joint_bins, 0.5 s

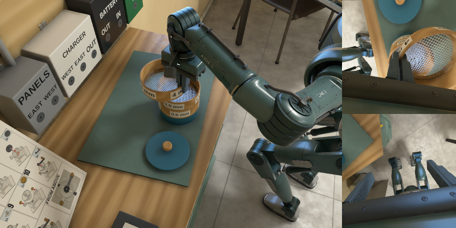R joints 146 0 -118 64 -30 98 -127, 416 14 340, 0 0 -100, 0 -100 0, 110. L joints -12 109 26 94 109 -101 -74, 381 477 195, 0 0 -100, 100 7 0, 3. Torso joints 261. Base. Camera 45 897 776, 41 -45 -80, -76 -65 -2

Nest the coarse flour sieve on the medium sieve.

128 128 128 128 128 128 128 255 136 116 127 160 125 130 130 0 128 128 128 128
